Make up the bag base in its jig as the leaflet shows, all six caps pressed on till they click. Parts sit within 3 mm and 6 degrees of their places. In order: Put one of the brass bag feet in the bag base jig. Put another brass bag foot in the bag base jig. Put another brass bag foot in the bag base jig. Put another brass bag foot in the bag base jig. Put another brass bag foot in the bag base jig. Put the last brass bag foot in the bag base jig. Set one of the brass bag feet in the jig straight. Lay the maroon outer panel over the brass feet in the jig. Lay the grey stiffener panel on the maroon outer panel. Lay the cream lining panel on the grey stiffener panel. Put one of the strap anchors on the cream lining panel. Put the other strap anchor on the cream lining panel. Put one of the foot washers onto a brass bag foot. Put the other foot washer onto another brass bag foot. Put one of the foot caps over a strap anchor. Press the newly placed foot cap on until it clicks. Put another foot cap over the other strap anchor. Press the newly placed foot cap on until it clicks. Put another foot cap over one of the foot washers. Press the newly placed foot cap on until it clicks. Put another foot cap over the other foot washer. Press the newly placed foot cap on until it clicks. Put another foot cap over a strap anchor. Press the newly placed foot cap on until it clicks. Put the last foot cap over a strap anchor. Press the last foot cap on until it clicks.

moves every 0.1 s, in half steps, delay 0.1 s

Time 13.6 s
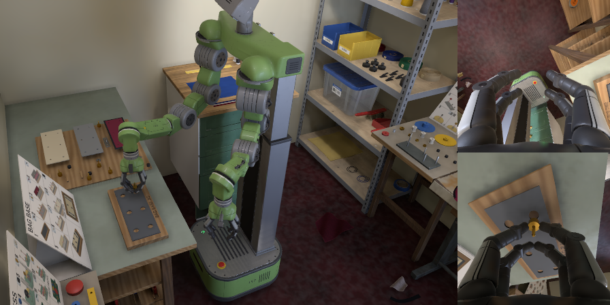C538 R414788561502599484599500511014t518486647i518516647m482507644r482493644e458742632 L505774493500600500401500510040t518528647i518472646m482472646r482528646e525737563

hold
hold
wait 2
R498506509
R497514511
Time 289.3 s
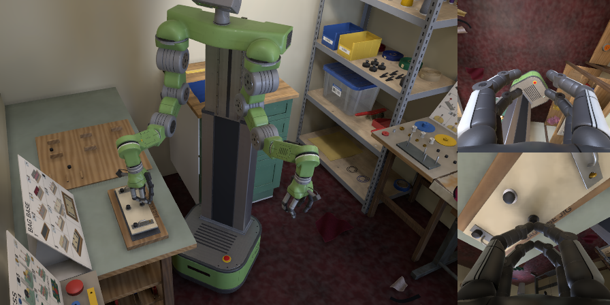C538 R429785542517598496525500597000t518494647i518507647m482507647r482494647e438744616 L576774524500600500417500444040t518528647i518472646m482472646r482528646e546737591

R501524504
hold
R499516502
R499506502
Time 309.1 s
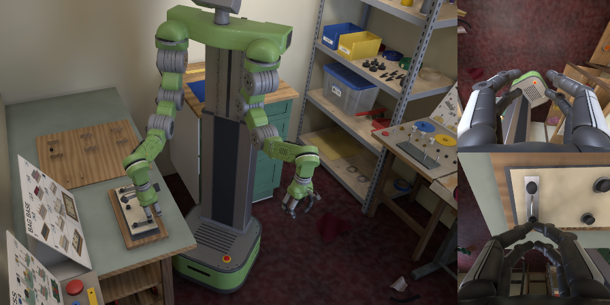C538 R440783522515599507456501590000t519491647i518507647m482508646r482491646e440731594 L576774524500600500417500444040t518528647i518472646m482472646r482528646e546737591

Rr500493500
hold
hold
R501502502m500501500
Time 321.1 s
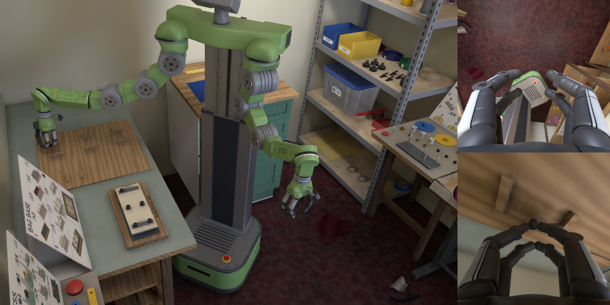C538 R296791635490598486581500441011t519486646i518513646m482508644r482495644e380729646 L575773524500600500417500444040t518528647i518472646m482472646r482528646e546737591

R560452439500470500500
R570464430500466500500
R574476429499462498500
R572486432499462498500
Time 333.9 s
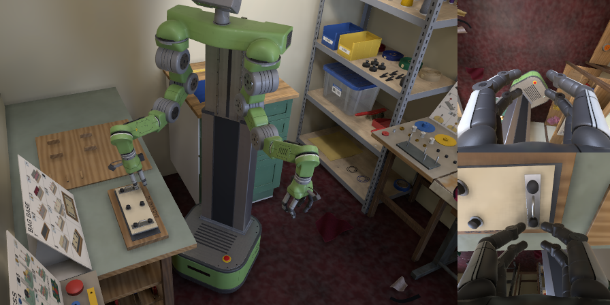C538 R417785569516598508456500590024t519480647i518520647m482520647r482480647e440735633 L575774524500600500417500444040t518528647i518472646m482472646r482528646e546737591

R501470502t500496500i500505500m500505500r500495500
R499476502t500493500i500507500m500508500r500493500
R501484502t500493500i500507500m500507500r500493500
hold
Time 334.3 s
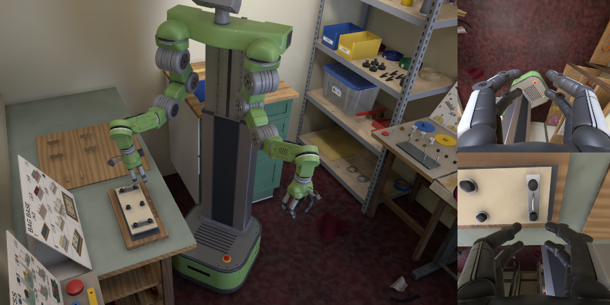C538 R417779569516598508456500590040t519472647i518528647m482528647r482472647e440732633 L576774524500600500417500444040t518528647i518472646m482472646r482528646e546737591

hold
hold
Rm500501500
R499494502 L499494502
R499484502e500486500 L499484502e500486500
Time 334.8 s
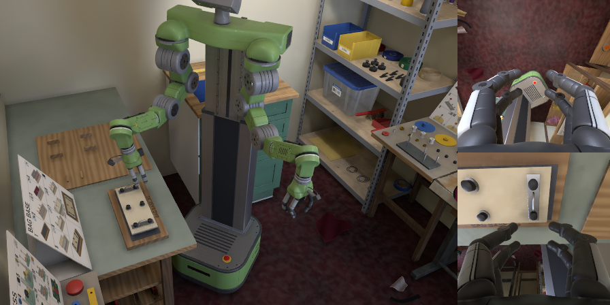C538 R417779569516598508456500590049t519467647i518532647m482533647r482467647e440731633 L575774524500600500417500444040t518528647i518472646m482472646r482528646e546737591

R499470502e500472500 L501470502e500470500
R501456502e500460500 L501454502e500458500
R501448502e500452500 L501446502e499452498
R501450502e500452500 L501448502e500452500
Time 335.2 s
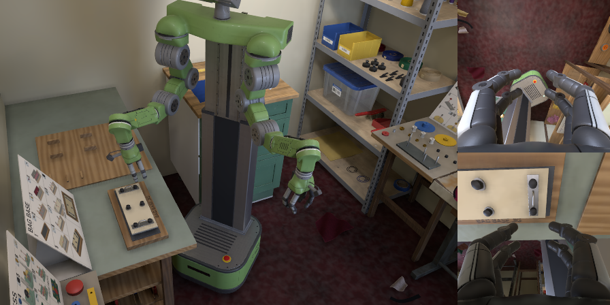C538 R417772569516598508456500590049t519467647i518532647m482533647r482467647e440726632 L575766524500600500417500444040t518528647i518472646m482472646r482528646e546731591

R501452502e500454500 L499454502e500454500
R499454502e500456500 L499454502e500456500
R499452502e500454500 L499452502e500454500
R499454502e500454500 L501452502e500454500
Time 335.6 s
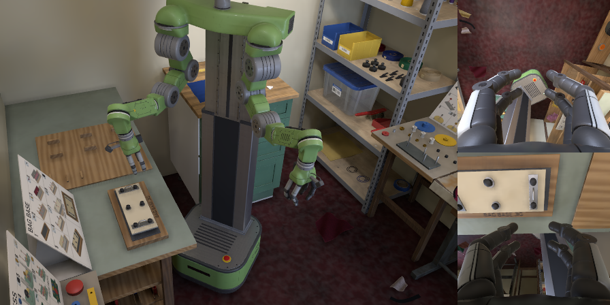C538 R417762569516598508456500590049t519467647i518532647m482533647r482467647e440716632 L575756524500600500417500444040t518528647i518472646m482472646r482528646e546721590

R501456502e500456500 L501456502e500456500
R501464502e500462500 L501462502e500462500
R501476502e502472501 L499476502e499472502
Re500488500 Le500490500
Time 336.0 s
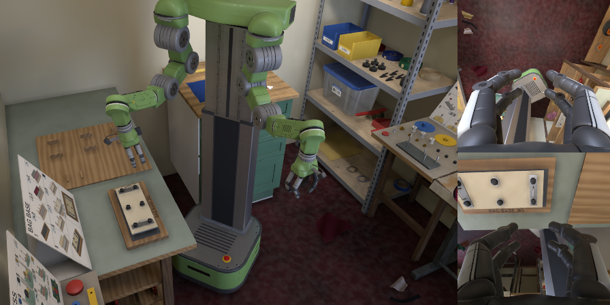C538 R417753569516598508456500590049t519467647i518532647m482533647r482467647e440707632 L575748524500600500417500444040t518528647i518472646m482472646r482528646e546712590

Re502498501 Le500498500
L501498502
hold
hold
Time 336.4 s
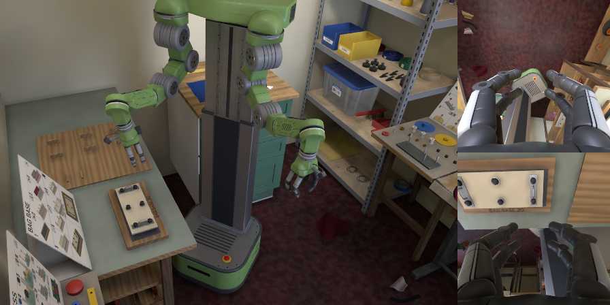C538 R417753569516598508456500590049t519467647i518532647m482533647r482467647e440705633 L575747524500600500417500444040t518528647i518472646m482472646r482528646e546711591

hold
hold
hold
hold
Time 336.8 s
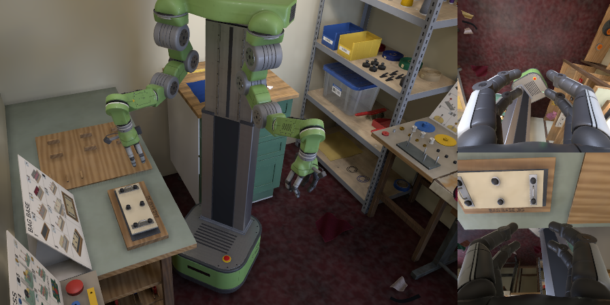C538 R417753569516598508456500590049t519467647i518532647m482533647r482467647e440705633 L575747524500600500417500444040t518528647i518472646m482472646r482528646e546711591

hold
hold
hold
hold
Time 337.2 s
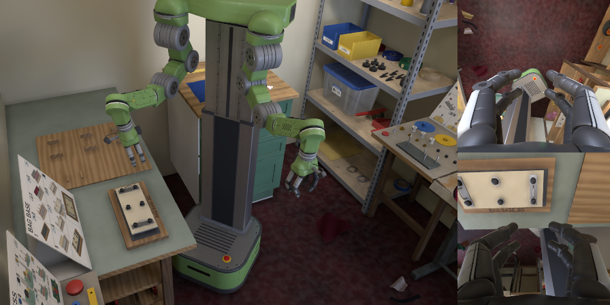C538 R417753569516598508456500590049t519467647i518532647m482533647r482467647e440705633 L575747524500600500417500444040t518528647i518472646m482472646r482528646e546711591

done
